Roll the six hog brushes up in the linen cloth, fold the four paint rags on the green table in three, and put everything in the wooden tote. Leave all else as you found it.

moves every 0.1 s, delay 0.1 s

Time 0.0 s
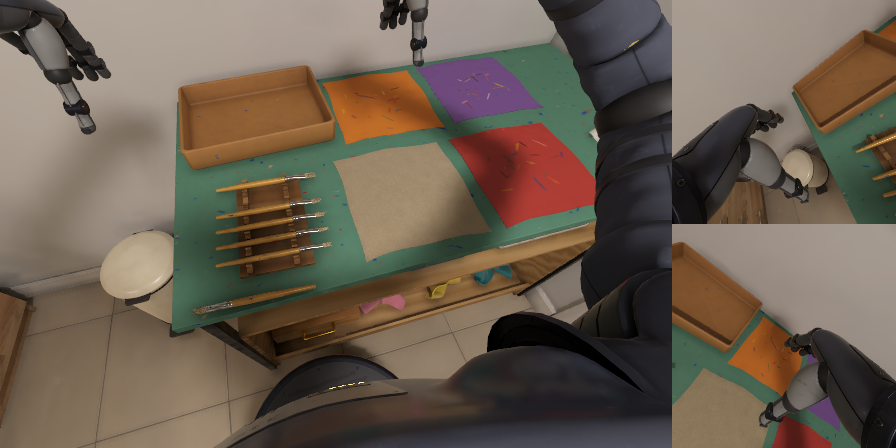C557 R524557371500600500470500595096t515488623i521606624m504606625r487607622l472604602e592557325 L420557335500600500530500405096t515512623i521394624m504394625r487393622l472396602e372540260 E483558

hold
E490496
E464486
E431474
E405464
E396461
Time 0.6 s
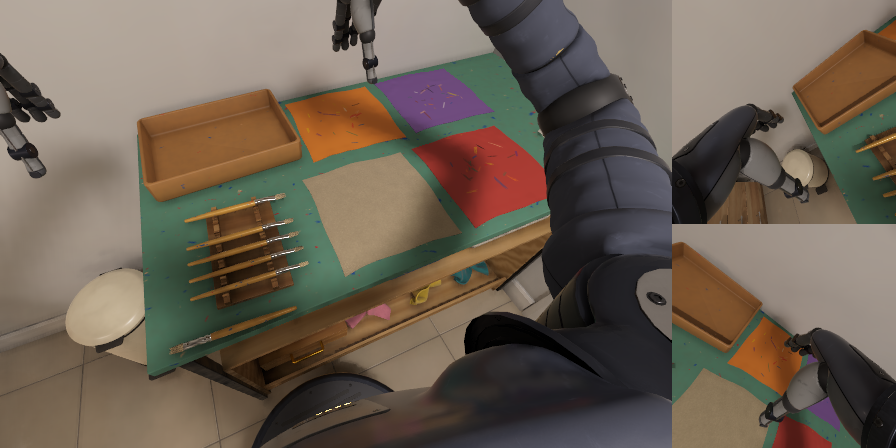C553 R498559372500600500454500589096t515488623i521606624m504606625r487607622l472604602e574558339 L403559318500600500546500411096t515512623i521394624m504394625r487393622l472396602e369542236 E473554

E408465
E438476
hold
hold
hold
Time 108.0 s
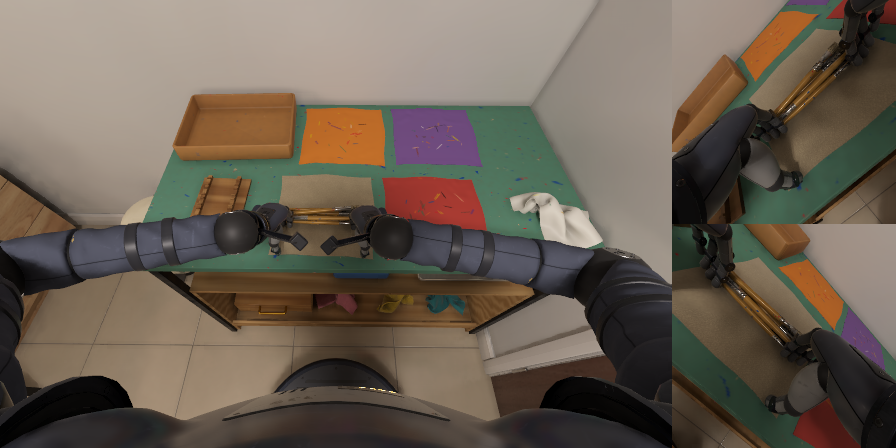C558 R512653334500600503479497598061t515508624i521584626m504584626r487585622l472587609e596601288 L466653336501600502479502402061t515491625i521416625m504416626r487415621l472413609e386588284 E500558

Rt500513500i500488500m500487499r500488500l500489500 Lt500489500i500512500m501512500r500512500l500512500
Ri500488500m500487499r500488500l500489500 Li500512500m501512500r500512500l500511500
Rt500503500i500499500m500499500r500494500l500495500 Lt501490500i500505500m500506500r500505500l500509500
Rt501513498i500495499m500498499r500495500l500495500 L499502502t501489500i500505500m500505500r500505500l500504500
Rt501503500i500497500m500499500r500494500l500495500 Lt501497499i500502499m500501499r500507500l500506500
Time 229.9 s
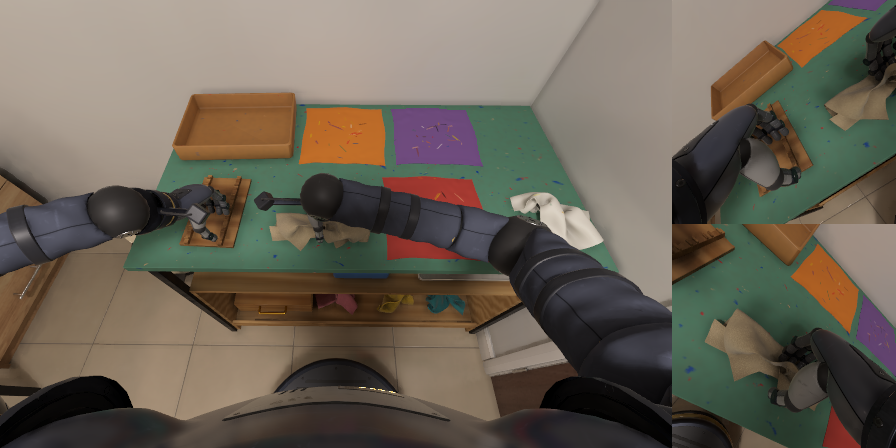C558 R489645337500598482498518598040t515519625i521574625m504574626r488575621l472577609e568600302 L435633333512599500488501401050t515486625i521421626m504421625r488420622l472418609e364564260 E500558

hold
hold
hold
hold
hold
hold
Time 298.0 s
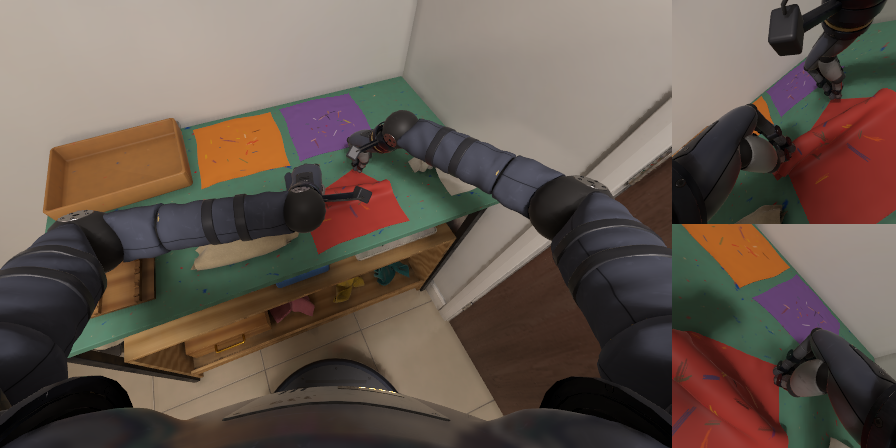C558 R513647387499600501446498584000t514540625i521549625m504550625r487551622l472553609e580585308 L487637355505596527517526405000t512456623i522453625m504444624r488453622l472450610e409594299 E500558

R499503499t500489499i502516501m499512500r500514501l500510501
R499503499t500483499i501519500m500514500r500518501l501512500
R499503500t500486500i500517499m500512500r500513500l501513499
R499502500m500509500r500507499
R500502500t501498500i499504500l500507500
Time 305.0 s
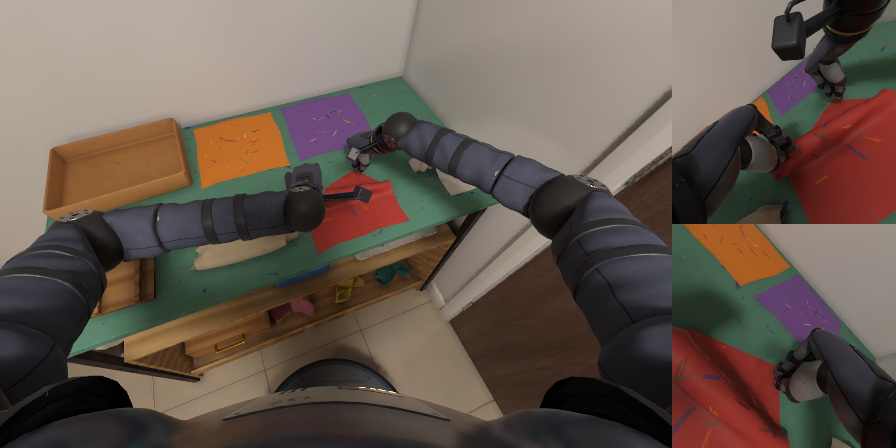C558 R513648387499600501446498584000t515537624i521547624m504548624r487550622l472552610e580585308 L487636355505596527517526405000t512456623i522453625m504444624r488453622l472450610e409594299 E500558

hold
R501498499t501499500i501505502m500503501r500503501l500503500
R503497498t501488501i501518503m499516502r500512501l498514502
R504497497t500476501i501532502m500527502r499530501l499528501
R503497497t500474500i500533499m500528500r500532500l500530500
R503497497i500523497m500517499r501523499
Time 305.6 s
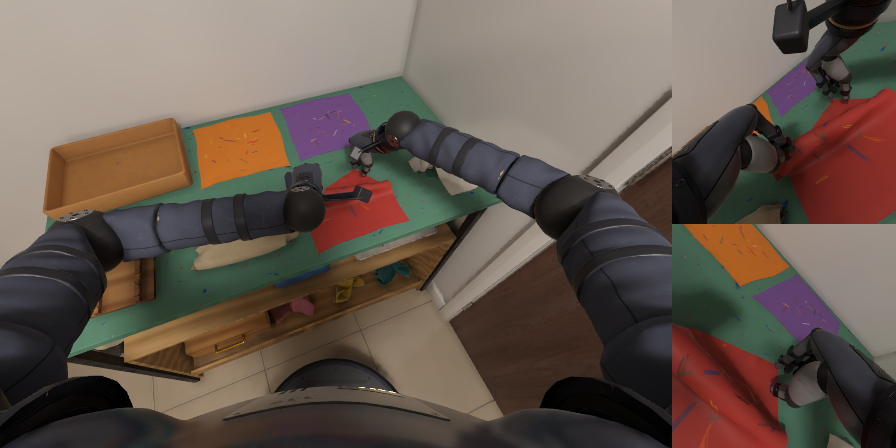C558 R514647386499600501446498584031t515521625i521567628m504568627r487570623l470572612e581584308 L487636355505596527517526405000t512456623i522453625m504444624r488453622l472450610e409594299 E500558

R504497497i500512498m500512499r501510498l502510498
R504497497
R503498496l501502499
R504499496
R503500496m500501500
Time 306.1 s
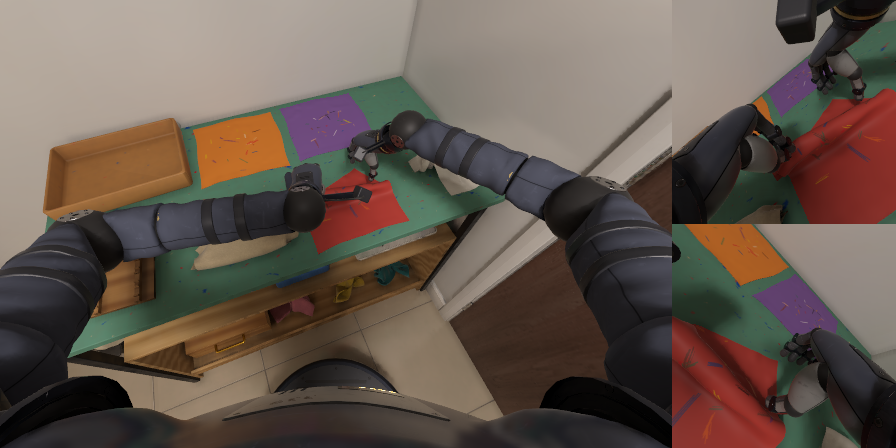C558 R516646384499600501446498584062t515508624i521585626m504585625r488586621l473588609e584584307 L487636355505596527517526405000t512456623i522453625m504444624r488453622l472450610e409594299 E500558

R503500495
R503500495
R503500496
R503500496
R503500495
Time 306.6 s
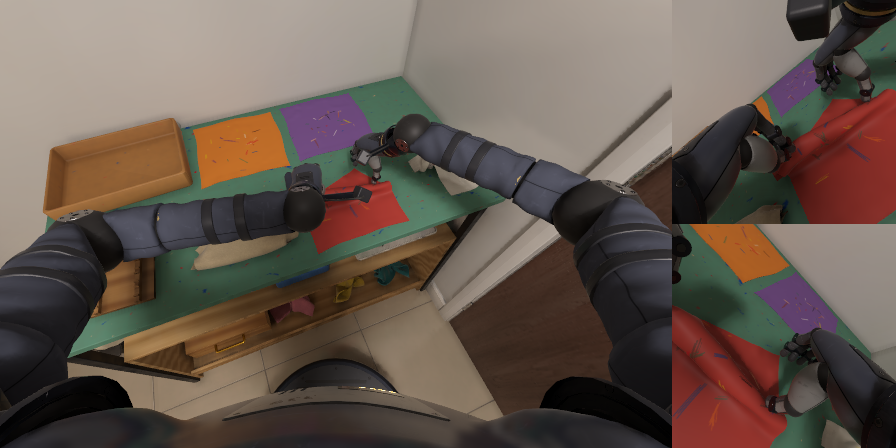C558 R518646382499600501446498584062t515508624i521585626m504585625r488586621l473588609e587584305 L487636355505596527517526405000t512456623i522453625m504444624r488453622l472450610e409594299 E500558

R503500495
R503500496
R502501496
R502502496
R501504497
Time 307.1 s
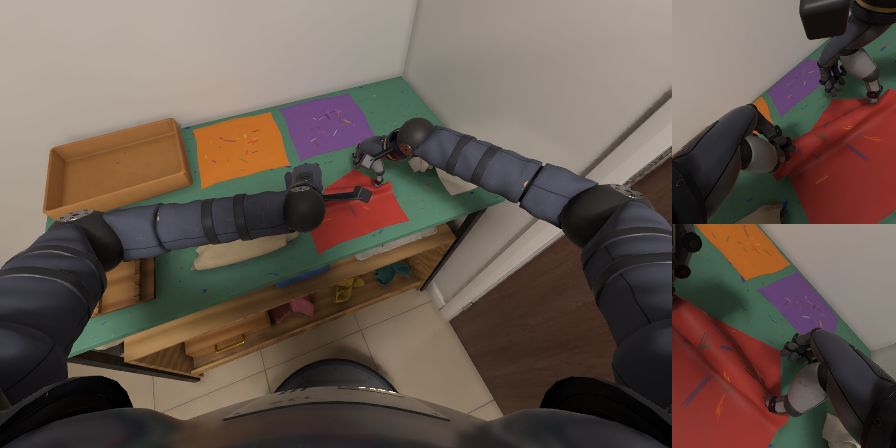C558 R519646379499600501446498584062t515508624i521585626m504585625r488586621l473588609e590584304 L487636355505596527517526405000t512456623i522453625m504444624r488453622l472450610e409594299 E500558

R500505498
R500505499
hold
hold
hold
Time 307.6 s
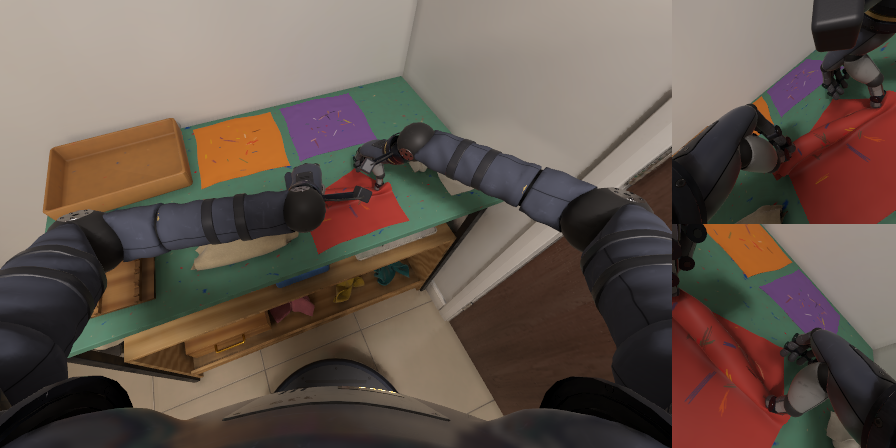C558 R519648378499600501446498584062t515508624i521585626m504585625r488586621l473588609e590585303 L487636355505596527517526405000t512456623i522453625m504444624r488453622l472450610e409594299 E500558

R500502500
R500504500
R500505500
R500505500
R500506499
R500506499
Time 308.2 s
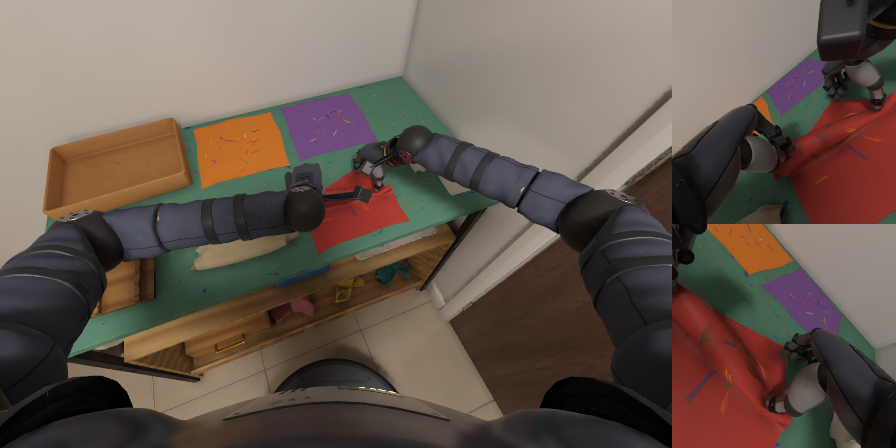C558 R519650379499600501446499584062t515508624i521585626m504585625r488586621l473588609e590586303 L487636355505596527517526405000t512456623i522453625m504444624r488453622l472450610e409594299 E500558

R500505500
R500504500
R500504500
R500503500
hold
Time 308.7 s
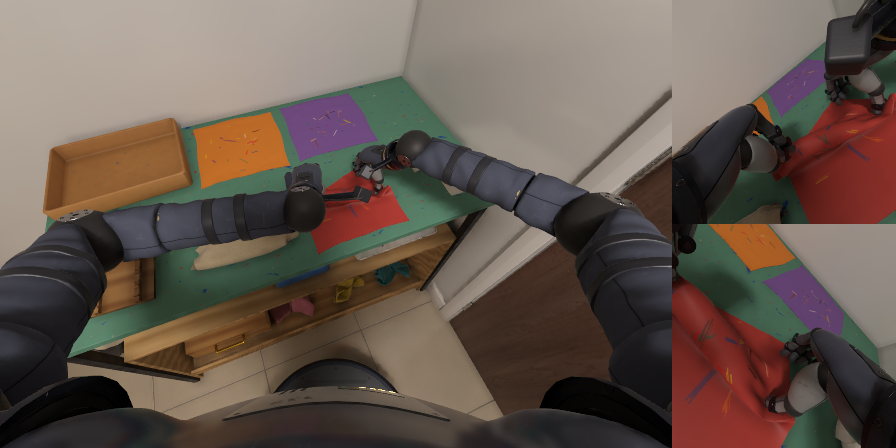C558 R519653379499600501446498584062t515508624i521585626m504585625r488586621l473588609e589588303 L487636355505596527517526405000t512456623i522453625m504444624r488453622l472450610e409594299 E500558

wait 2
Rt500506500i500496500m500495500r500495500l500495500
hold
Ri500496500m500495500r500495500
Rt500505500i500495500m500495500r500495500l500496500
Rt500505500i500495500m500495500r500495500l500495500
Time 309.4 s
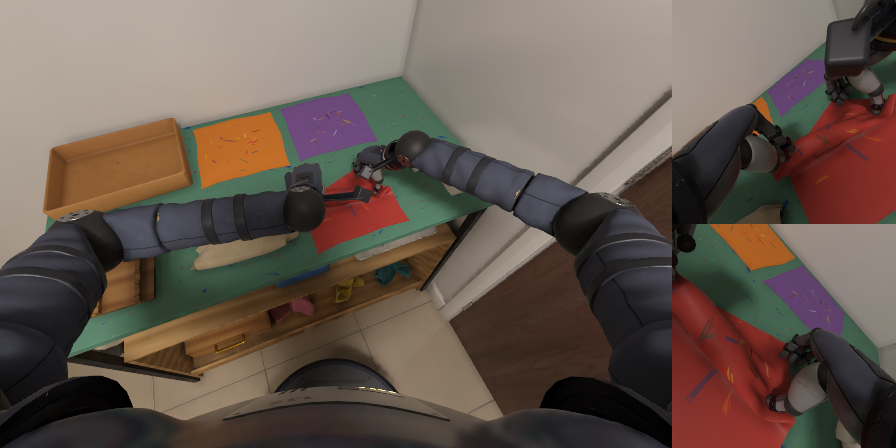C558 R519653379499600501446498584056t515511624i521581626m504581625r488581621l473583609e589588303 L487636355505596527517526405000t512456623i522453625m504444624r488453622l472450610e409594299 E500558

Rt500505500i500495500m500495500r500495500
Rt500505500i500494500m500495500r500495500l500496500
Rt500505500i500494500m500495500r500495500l500495500
Rt500505500i500494500m500494500r500495500
Rt501500500i500494500m500494500r500495500l500495500
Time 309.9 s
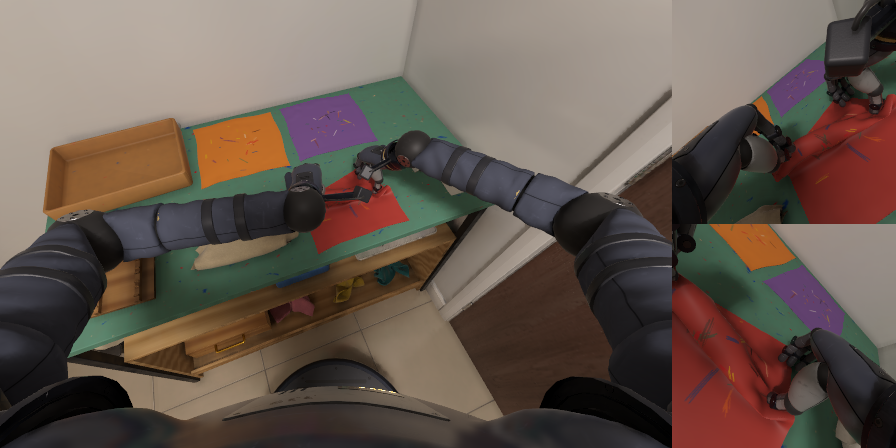C558 R519653379499600501446499584046t515513624i521573626m504575626r488574621l473576609e589588303 L487636355505596527517526405000t512456623i522453625m504444624r488453622l472450610e409594299 E500558

Ri500494500m500494500r500495500l500495500
Ri500494500m500494500r500495500l500495500
Ri500493499m500494499r500495500l500495500
Ri500493499m500494499r500496500l500495500
Rt500501500i500493499m500494499r500496500l500495500
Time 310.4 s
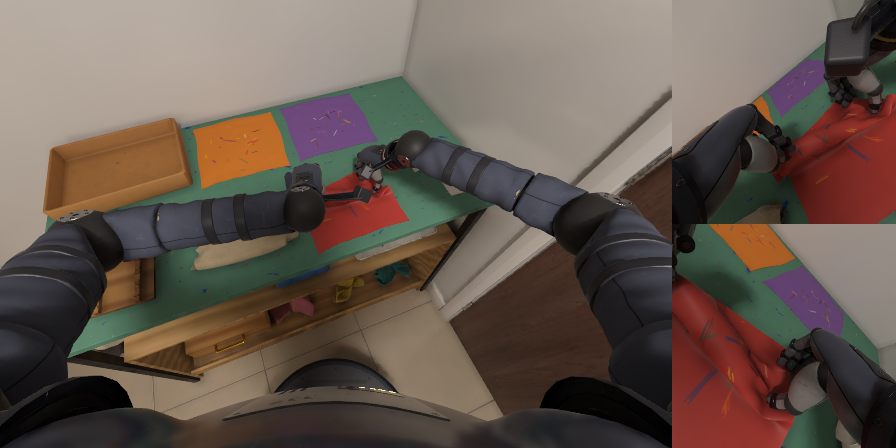C558 R519653379499600502446498584039t515513624i521566626m504567626r488566621l472569609e589588303 L487636355505596527517526405000t512456623i522453625m504444624r488453622l472450610e409594299 E500558

Rm500495500r500495500l500495500
Ri499496500m500496500l500495500
Ri499496500m500496500r500495500l500495500
Ri500496500m500495500r500495500l500494500
Ri500495500l500494500
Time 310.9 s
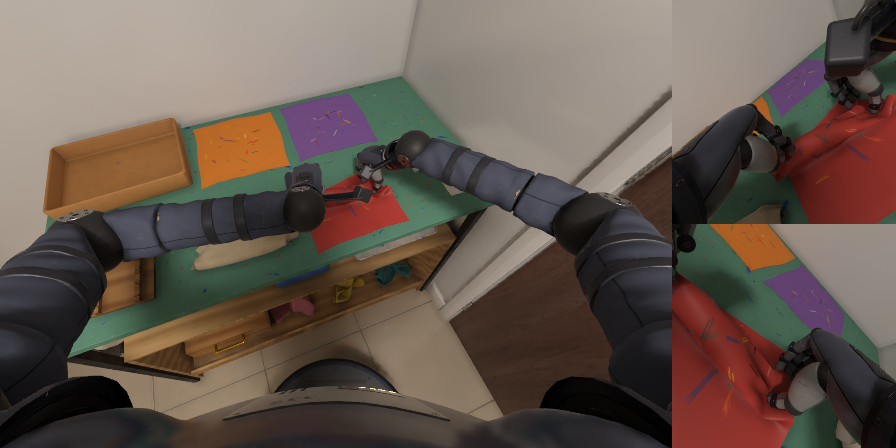C558 R519653379499600501446498584031t515514624i521559625m504560625r488560621l472562609e589588303 L487636355505596527517526405000t512456623i522453625m504444624r488453622l472450610e409594299 E500558

Ri500495500m500495500r500495500l500494500
Ri500495500m500495500r500495500l500494500
Ri500494499m500495500r500495500l501494500
Ri500493499m500495500r500495500l501495500
Ri500494498m500495500r500495500
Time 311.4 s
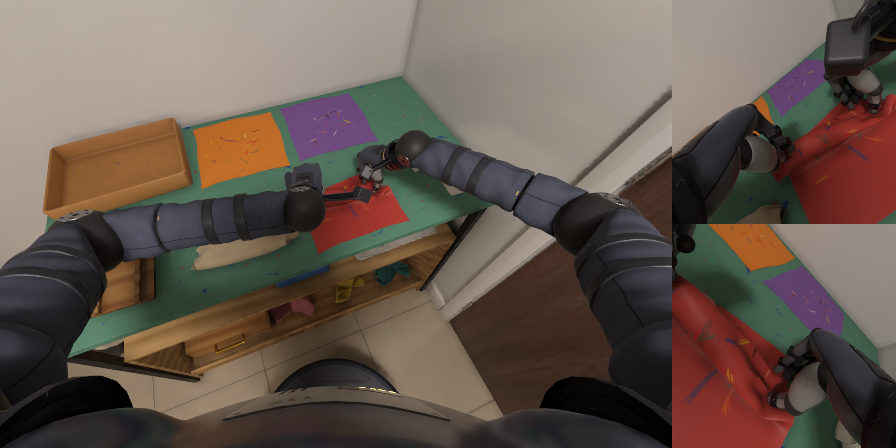C558 R519653379499600502446498584025t515514624i521554626m504554625r488553622l472553610e589588303 L487636355505596527517526405000t512456623i522453625m504444624r488453622l472450610e409594299 E500558

Ri500496499m500495500
Rt500512499i500499499m500499499
R501502499t501517498i499498499m500498498
Rt501518498i499496498m501497498
Rt501513498
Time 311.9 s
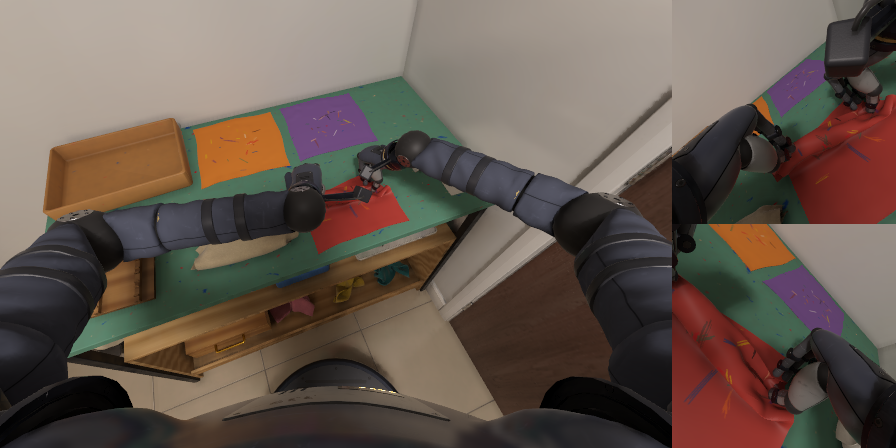C558 R519653379499600502446498584012t515521624i521547624m504549625r488547622l473549609e589588303 L487636355505596527517526405000t512456623i522453625m504444624r488453622l472450610e409594299 E500558

Rt500509499i500496499m500497500
Rt500506499i500496499m500497500
Rt500506499m500497500
Rt500507499m500497499
hold
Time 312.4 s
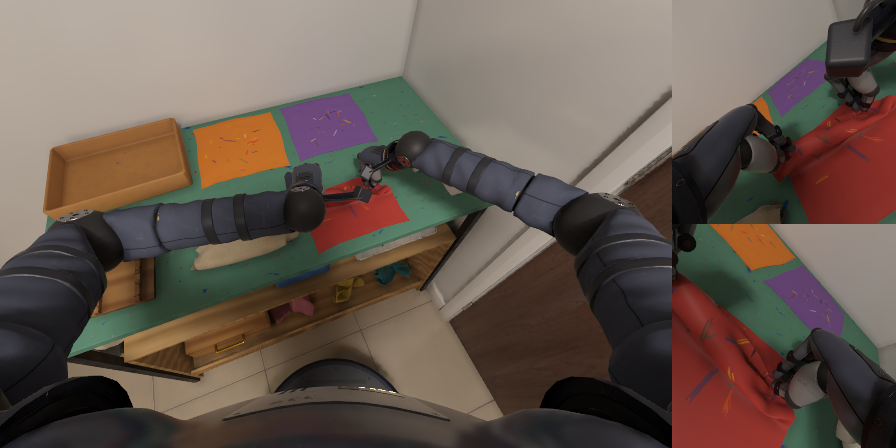C558 R519653379499600501446498584000t516530623i521544623m504546625r488547622l473549609e589588303 L487636355505596527517526405000t512456623i522453625m504444624r488453622l472450610e409594299 E500558

Rt500508499
Rt500508498
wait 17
R501499500
R501497499e503495501
R501494499
R501492498
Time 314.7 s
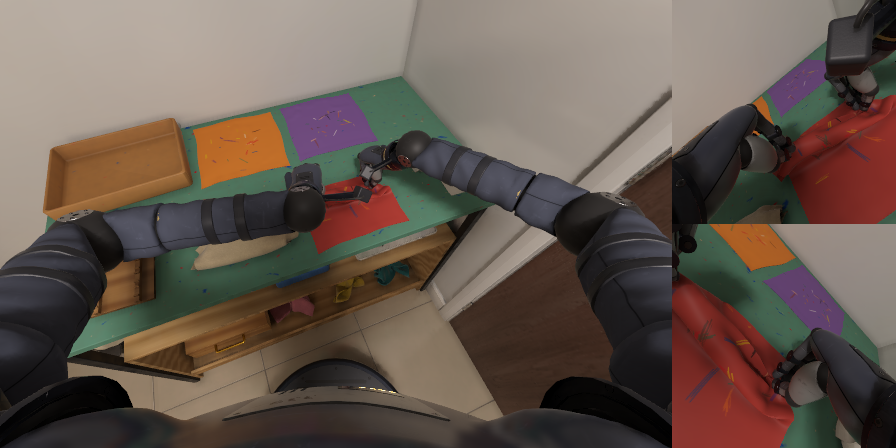C558 R519652378499600501446499584000t515533623i521544623m504545625r488547622l473549609e589587303 L487636355505596527517526405000t512456623i522453625m504444624r488453622l472450610e409594299 E500558

R501491498
R501491498
R501492497501500501500
R501492497
R502493496501500501500
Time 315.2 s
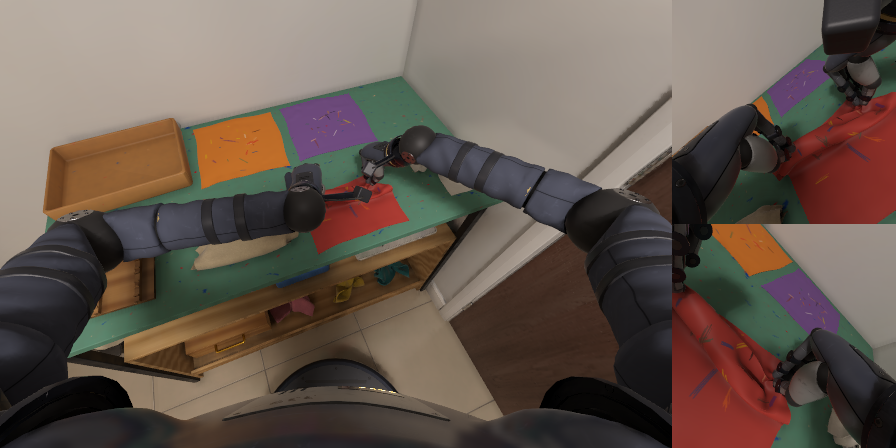C558 R520648377499600502446498584000t515534623i521544623m504545624r488547622l473549609e592585302 L487636355505596527517526405000t512456623i522453625m504444624r488453622l472450610e409594299 E500558

R501492496502500502500
R502493496502500502500
R502494496502500502500
R501495497502500502500
R501495497502500502500
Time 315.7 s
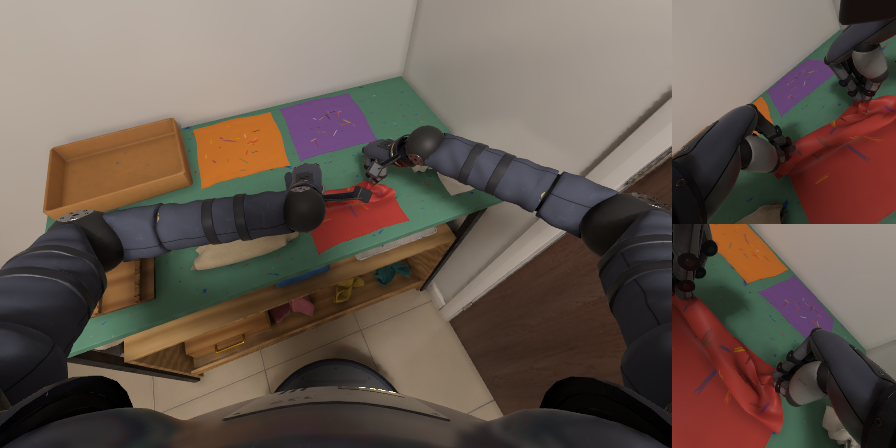C558 R521644375496600505446493584000t514534623i521544623m504544624r488547622l473549609e596585300 L487636355505596527517526405000t512456623i522453625m504444624r488453622l472450610e409594299 E500558

R501496497502500502500
R501497498
R500499499500500501500
hold
hold
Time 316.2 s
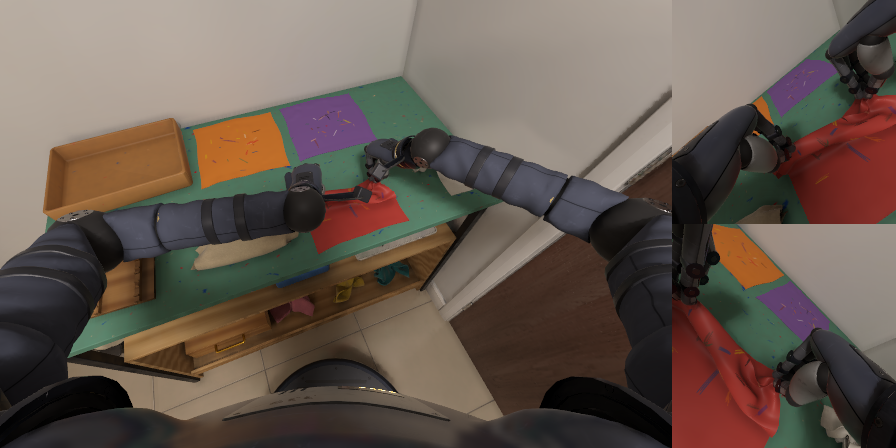C558 R521642374493599508446489584000t514534623i521544623m504544624r488547622l473549609e598585298 L487636355505596527517526405000t512456623i522453625m504444624r488453622l472450610e409594299 E500558

hold
R503496499502501501500 L501498500500500501500
R506493499503502501500 L501497500
R508491499503502502500 L502495500500499501500
R509489499504503503500 L502493500499499502500
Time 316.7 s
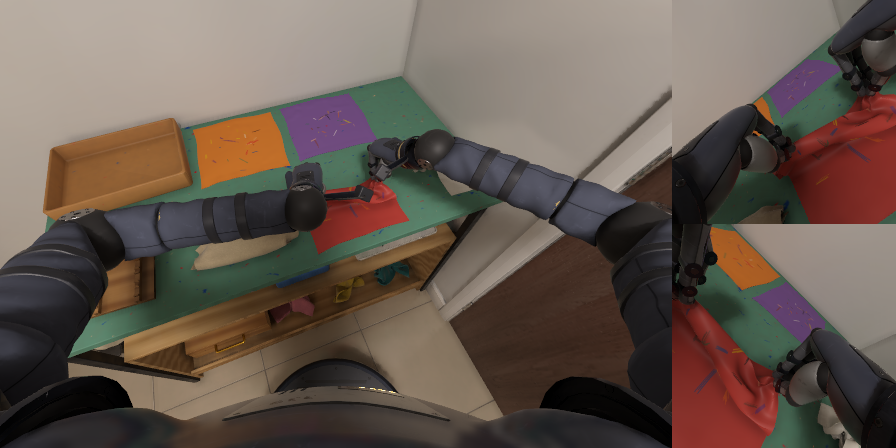C558 R523640374491599511448486584000t514534623i521544623m504544624r488547622l473549609e600585297 L487636355504596527517526405000t512456623i522453625m504444624r488453622l472450610e410594299 E500558

R510488499504503502500 L502492501499499502500
R509487498504503502500 L502492501500499501500
R509486498504502503500 L501492500500498501500
R509487497504502503500 L501491500501498501500
R508487497504502503500 L502491500502499501500
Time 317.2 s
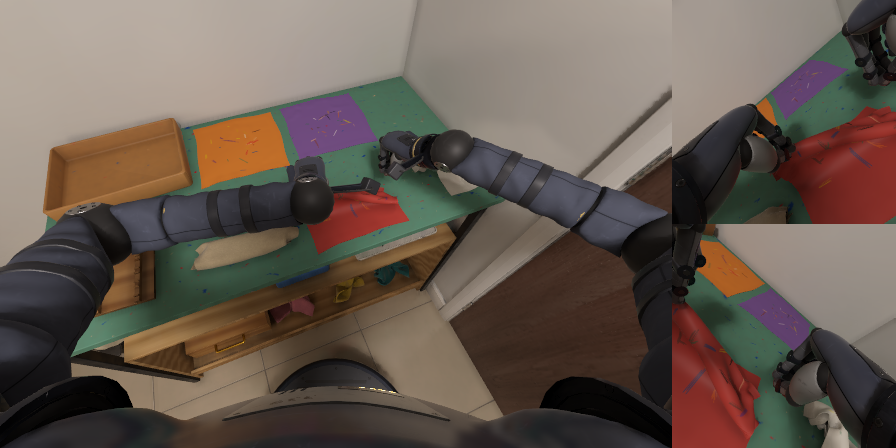C558 R528633374487597519453477585000t514534623i521544623m504544624r488547622l473549609e606585292 L488631355501596526519526405000t512456623i522453625m504444624r488453622l472450610e412593301 E500558

R507488497504501502500i500501500m500504500r500504500l500503500 L502492499502499501500
R506489498504501502500l500504500 L501492499502498501500
R505491498503501502500m500503500 L501493499503498501500
R504493498t501501500i500503501m500502501 L501494499
R503494499501500501500t501498501i500504501 L501495500502500501500
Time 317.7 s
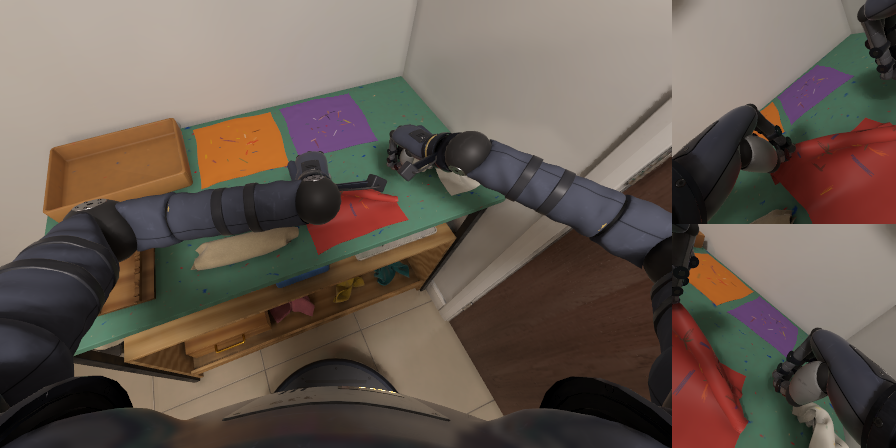C558 R531628373484595526456470585000t514535623i521544623m504548624r488551622l473552609e611584287 L489627355498595530521530407000t512456623i522453625m504444624r488453622l472450610e415592303 E500558

L500497500
R500500499m500501500
R500500499t501504499i500502501m500500499
Rt502507498i500501500m500499499
hold
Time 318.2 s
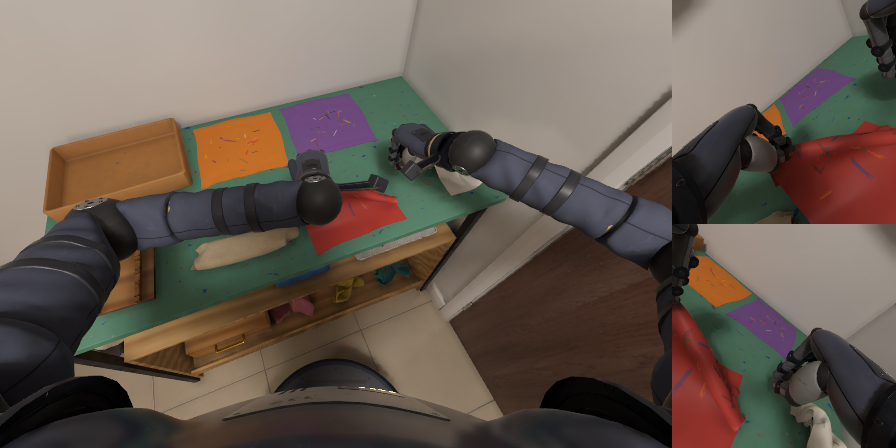C558 R532626372483595527456469584000t514534623i520545624m504549624r488551622l473553609e612584287 L489626355498595532520532407000t512456623i522453625m504444624r488453622l472450610e415592303 E500558

Ri500499499
Rt500497501i500501500m500501501
R499500501499500500500t500496501i500502501m500503501r500501500l500501500
R497502502496499499500t500492501i501510502m500511502r499509501l498509501
R494504503492498498500t500488501i501519502m500520502r500514501l499514501e493489514
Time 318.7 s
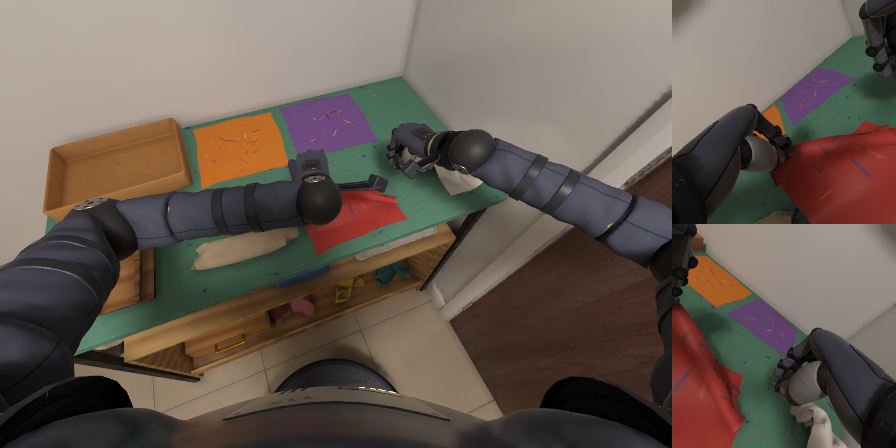C558 R531626372483595525456470585001t515534623i521549625m504550624r488552622l473553609e612583287 L489626355497595532520532407000t512456623i522453625m504444624r488453622l472450610e415592303 E500558

R491505504489497498500t500487501i500522501m500523501r500517500l500520500
R491506505488497497500m500516500r501511499l501514499
R490508504487497497500i500511499m500508499r500509499
R490509503486498496500i500505499r500507500l500505499
R490510503486498496500
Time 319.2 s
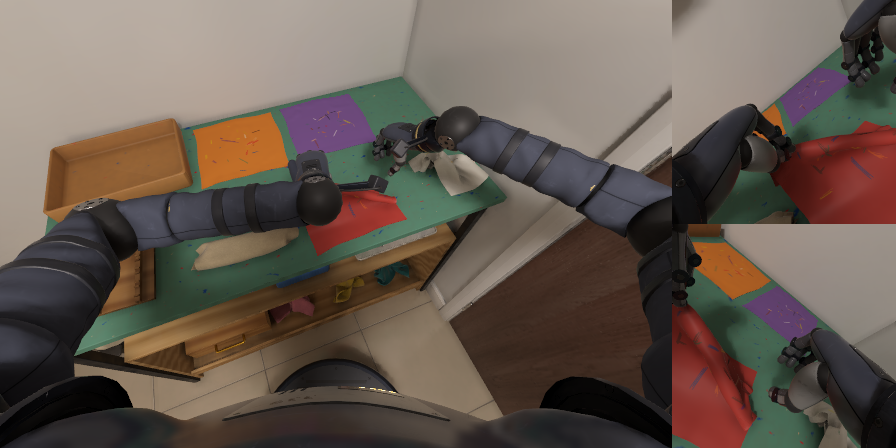C558 R527631374487599503451492587038t515520624i521573626m504574625r488571621l472574609e605579296 L489626355497595532520532407000t512456623i522453625m504444624r488453622l472450610e415592303 E500558

R490512502486498496500
R491512502487499495500
R492512501487500494500
R492513500487500494500
R492514500487500495500
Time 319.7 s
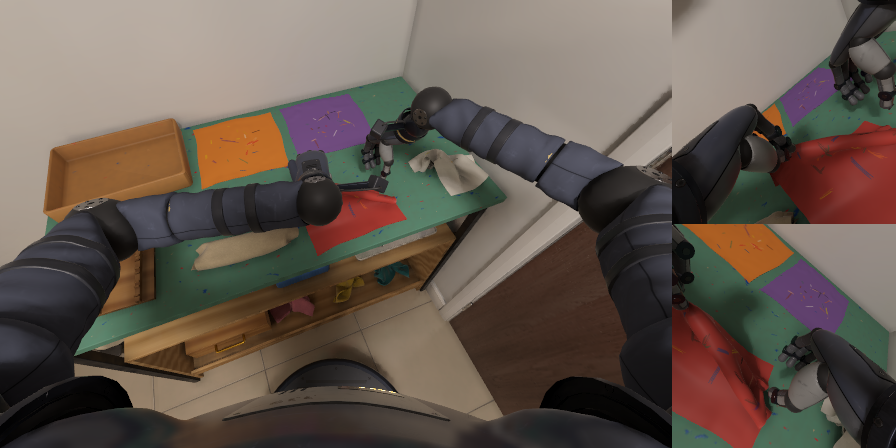C558 R522637373497597476450519584040t515519624i521574625m504574625r488575622l472577609e592578306 L489626355497595532520532407000t512456623i522453625m504444624r488453622l472450610e415592303 E500558

R493515501488500495500
R494516500490500495500
R494516498493500497500
R496515497
R499513496499500499500
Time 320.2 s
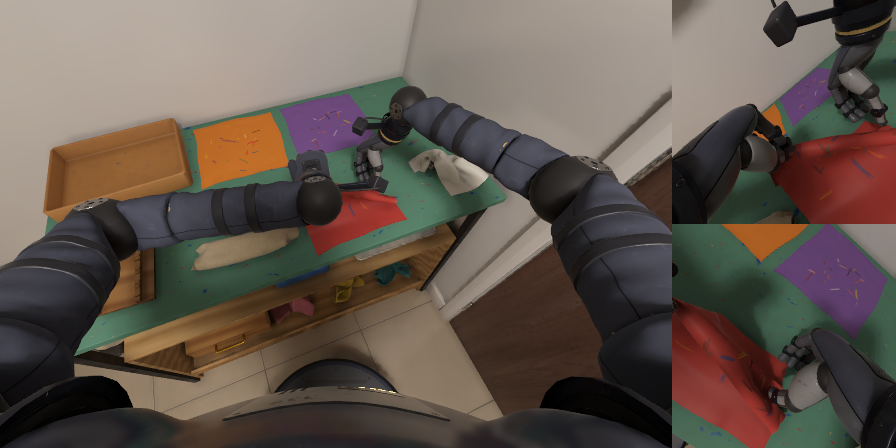C558 R519646372504591458451538579040t515519624i521574625m504574625r488575622l472577609e578579311 L489626355498595532520532407000t512456623i522453625m504444624r488453622l472450610e415592303 E500558

R500511496
R500508497
R500505498
hold
R501501500
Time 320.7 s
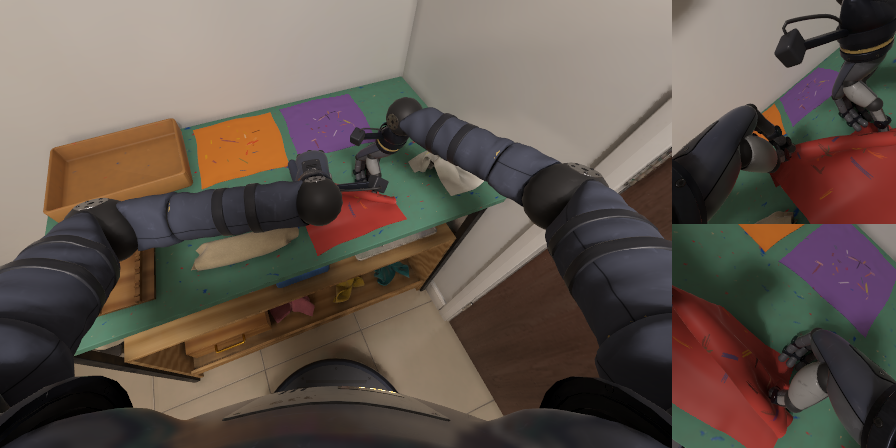C558 R519650371505590458452539578040t515519624i521574625m504574625r488575622l472577609e577581311 L489626355498595532520532407000t512456623i522453625m504444624r488453622l472450610e415592303 E500558

hold
R500500500
hold
Rm500501501
R501500503 L499501502499500499500
R502500506501501500500 L498502504498500499500
R503500509 L497503506497500499500
R503500511501501500500m500502500 L497503508497500499500
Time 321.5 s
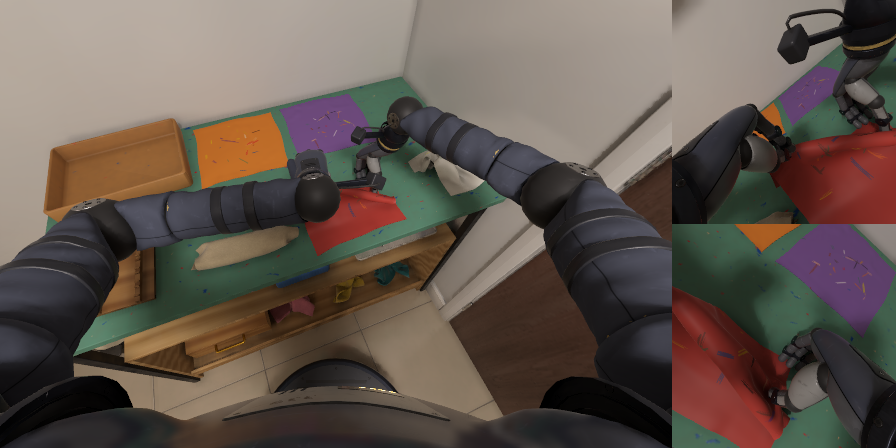C558 R520650373504591459452538579040t515519624i521574625m504573625r488575622l472577609e576581311 L488627356498595530521530407000t512456623i522453625m504444624r488453622l472450610e414592303 E500558

R502501512501501500500 L496504509496500499500e497495502
R502501512502502500500 L496504509496500499500
R502500513 L496505509496500498500
R502500513502501500500 L496506509497500498500
R502500512m499502501 L496507509497500498500
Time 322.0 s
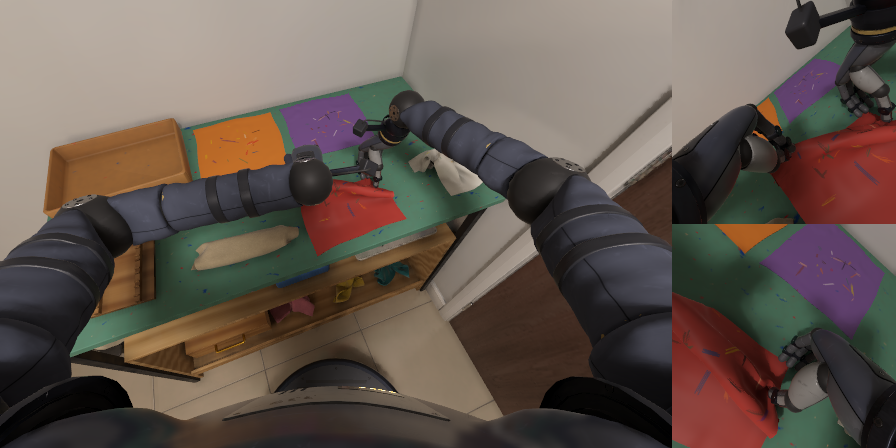C558 R521650379503592460454537581040t515519624i521574625m504574625r488575622l472577609e571581312 L486629360501597524521523405000t512456623i522453625m504444624r488453622l472450610e413590303 E500558

R502501512502500500500 L496507509496500498500
R502501512503500500500 L496508509497501498500
R502501512503500500500m500503501 L496508509497501498500
R502501512503501500500 L496508510497501499500
R501501512503501500500 L497509510497501499500
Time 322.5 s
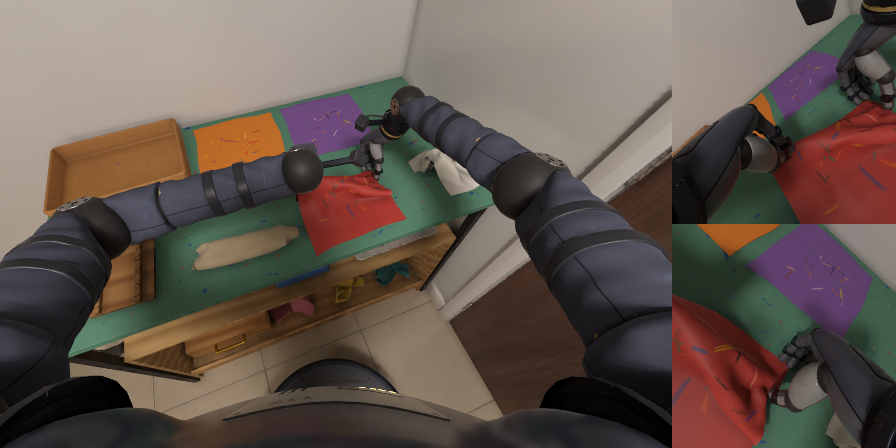C558 R522651387503594465455533583039t515519624i521574625m504573625r488575622l472577609e565580314 L484634365505598517521515403000t512456623i522453625m504444624r488453622l472450610e412590302 E500558

R501501512503500500500 L497509509497500498500
R501501512503500501500m500504501 L497509508497500498500
R501501511503501501500 L497509508497500499500
R500501510503501501500 L498509507497500499500
R500501509503501501500m500504500 L498508506497500499500
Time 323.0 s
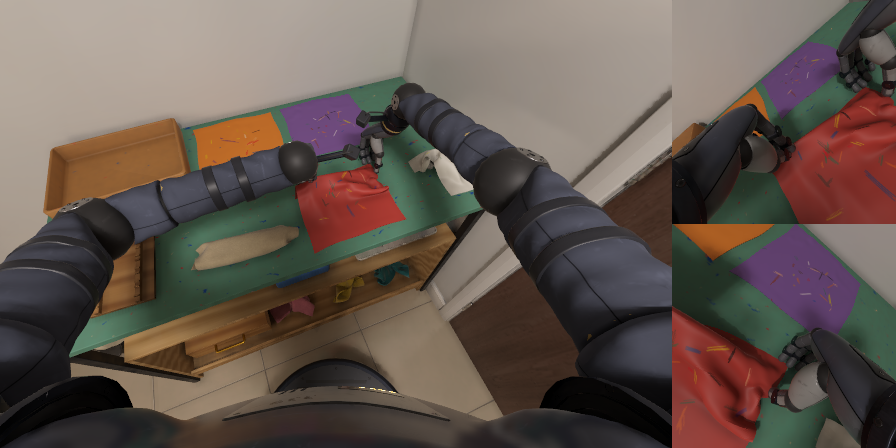C558 R522651392501595469455528585040t515519624i521574625m504574625r488575622l472577609e559579315 L483639370507599511521510403000t512456623i522453625m504444624r488453622l472450610e412591302 E500558

R500501508503501500500 L498507505498500499500
R500501506502500500500m499504500 L498506504499500499500e500498502
R500501504501500501500m499504501 L499504503499500499500
L499502502499500500500
R501500501
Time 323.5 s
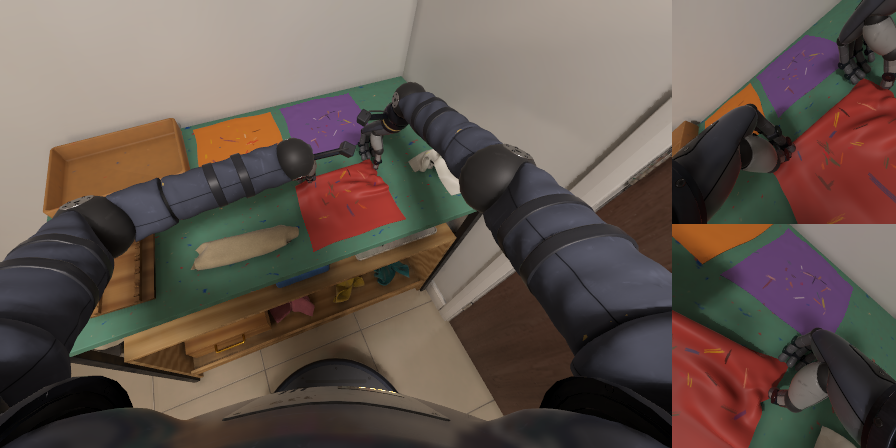C558 R522651396499596473456524586040t515519624i521574625m504574625r488575622l472577609e553578315 L482642372509599507521505402000t512456623i522453625m504444624r488453622l472450610e413590303 E500558

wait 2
Rm500503501
R500500500t500491500i500509500m500513501r500509500l501507500
R500498500t500484500i500516500m500522500r500514500l501515499
R500495499m500525499r500514500 L501501500
R500493498m500521499r500509500l500508499
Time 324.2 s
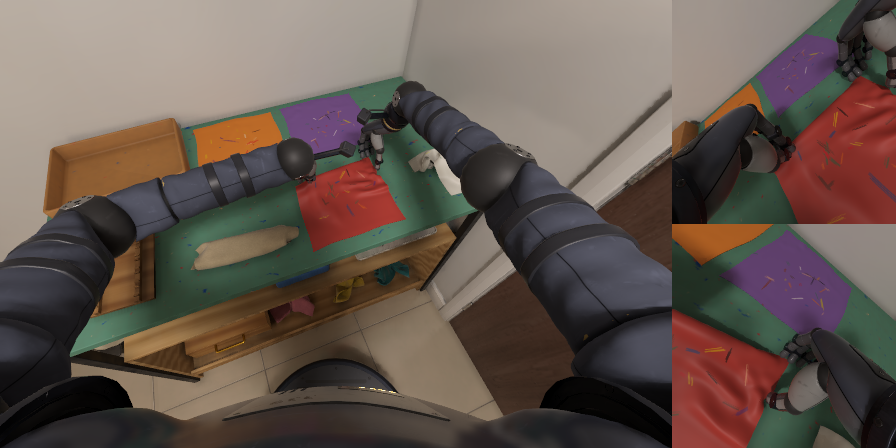C558 R522650397500596474456523586062t515509625i521585626m504587625r488585622l473587609e554577316 L482642372509599507521505402000t512456623i522453625m504444624r488453622l472450610e413590303 E500558

R500493497501500500500m500511499 L500502499
R500494495m500496500l500501500e523499498 L500502498
R500495492502500500500m500490501e525499498
R500496491502500501500m500489501 L500501499
R500498490502500501500 L501501499501501500500
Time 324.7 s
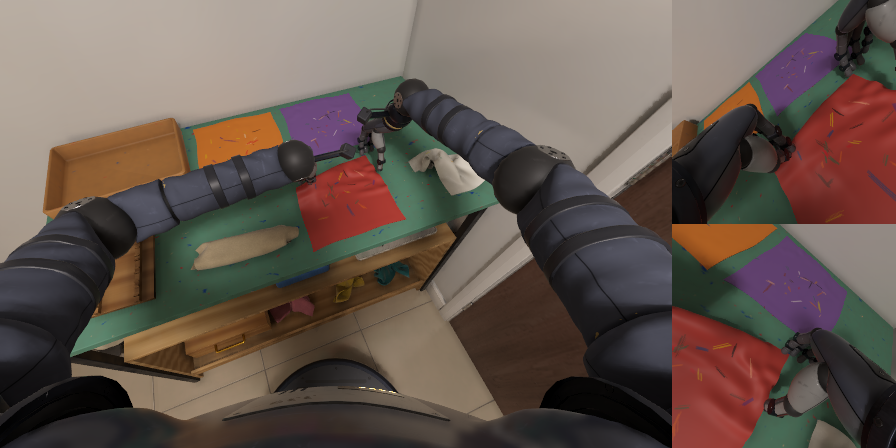C558 R522647394500597476456521587074t515503624i521590625m504595625r487591622l472593608e565578315 L482643372509599507521505402000t512456623i522453625m504444624r488453622l472450610e413591303 E500558

R499498491503500501500 L501501499
R499498491504499501500 L500500499
R499498490503499501500 L500500499
R500499490503500501500 L500501499
R499499491504500501500 L500501499501501500500
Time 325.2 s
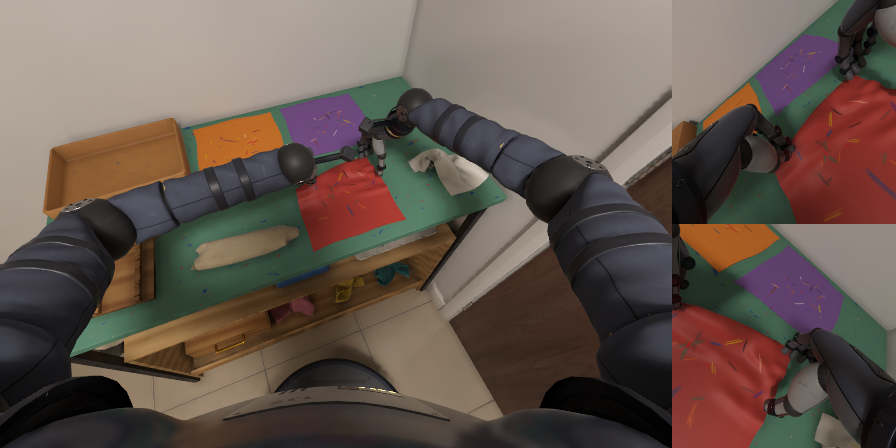C558 R522646389498598482455515588072t515503624i521590625m504591625r487591622l473593608e577579312 L482644371509599508520506402000t512456623i522453625m504444624r488453622l472450610e413591302 E500558

R499499491504499501500 L500501498
R500499490503499501500 L500501498
R500499490503500501500 L501501499500500499500
R499499491504499502500 L501501499
R500500491504499502500 L500502498
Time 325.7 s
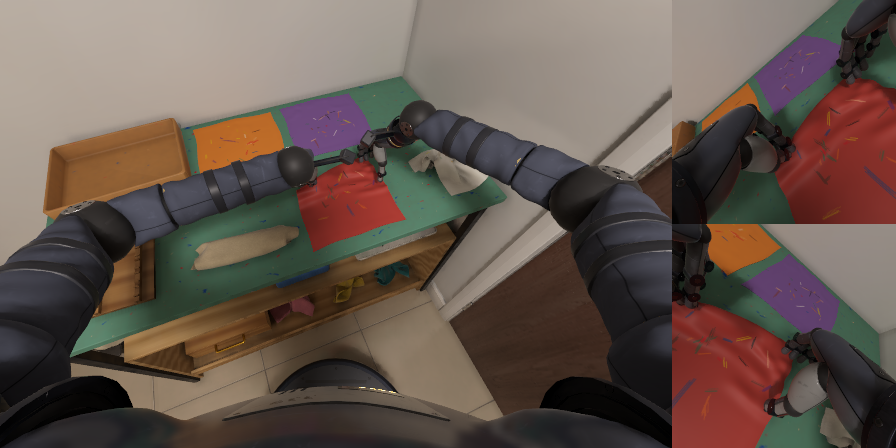C558 R521646384497599490454508588072t515503624i521590625m504591625r487591622l473593608e585580308 L483644371509599509519507402000t512456623i522453625m504444624r488453622l472450610e412592302 E500558

R500502491503499501500 L501502497501500499500
R500505492503499501500 L501502498
R500506493503499501500e508501495 L500502498
R500506493502499501500 L501502498
R500506495502500501500 L501502498500500499500
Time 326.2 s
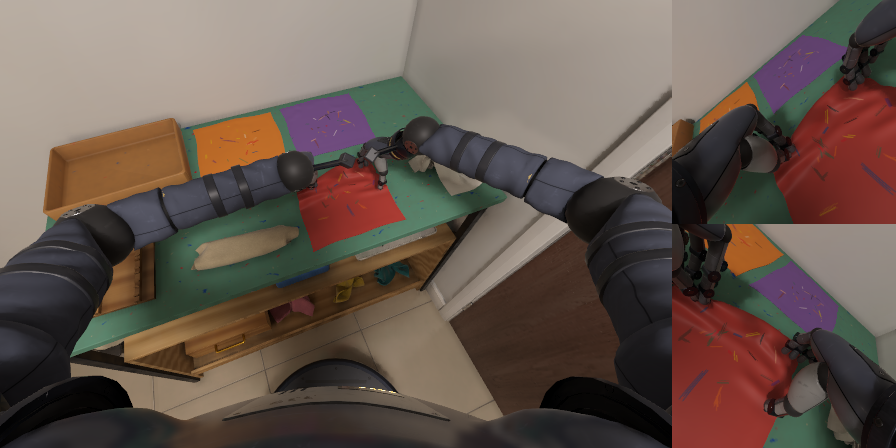C558 R521648380494600496452501588072t515503624i521590625m504591625r487591622l473593608e590582305 L483646369510599509519507402000t512456623i522453625m504444624r488453622l472450610e412593301 E500558

R501508496502500501500 L501501498
R501508499 L500501498
R500507500 L501501498
R499506500 L501501499
R500505500 L501501499
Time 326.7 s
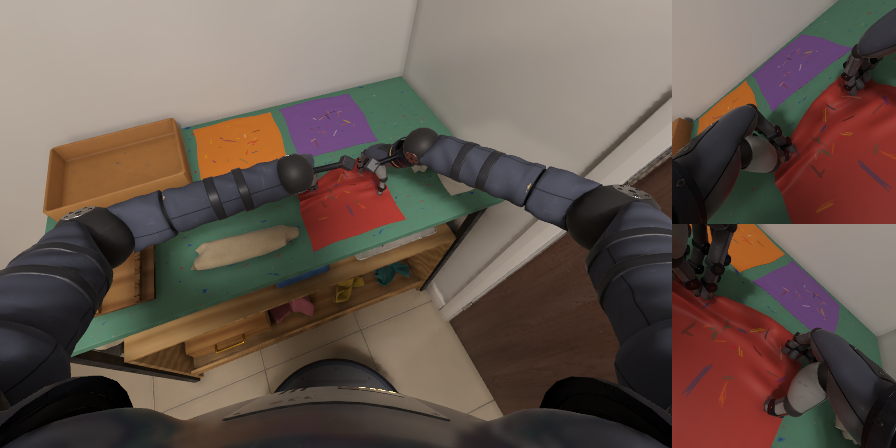C558 R521652379493600498452499588072t515503624i521590625m504591625r487591622l473593608e591584303 L483646368511599509519507402000t512456623i522453625m504444624r488453622l472450610e411593300 E500558

R500504500
hold
R500501499 L500500499
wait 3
Rt500505500i500495500m500495500r500496500l500495501
L501500499
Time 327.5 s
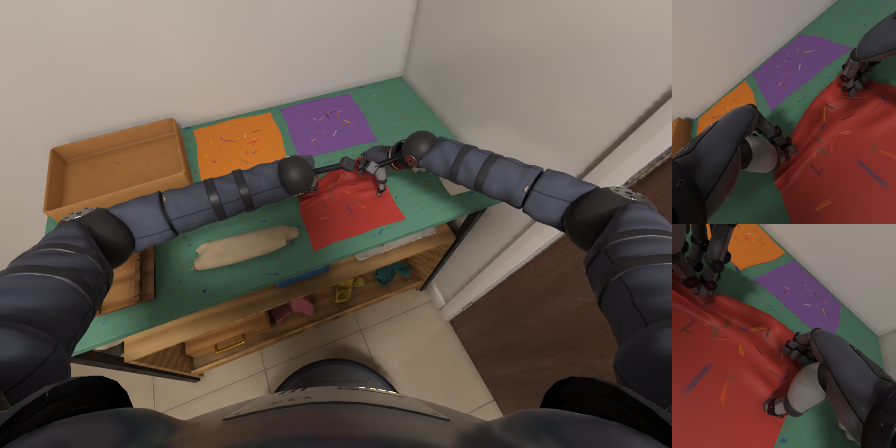C558 R521653379493600498452498588072t515503624i521590625m504591625r487591622l473593608e591585303 L483647368511599509519507402000t512456623i522453625m504444624r488453622l472450610e411594300 E500558

Ri500495500l500494501 L501500498
Rt500505500i500495500m500495500r500496500l500494500 L501500498
Ri500495500m500495500r500496500 L501500498
Rt500505500i500495500r500496500l500496500
Rt500505500i500495500m500495500r500495500l500495500 L501500499
